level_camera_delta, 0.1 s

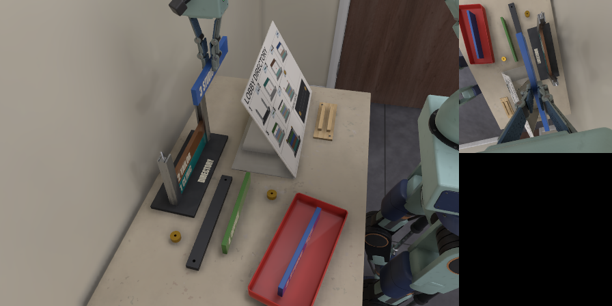R -76 464 750, 0 100 0, -96 0 29, 11. Base. Camera 812, -5 72 69, 100 7 0

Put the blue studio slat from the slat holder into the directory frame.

R456516480500500501489
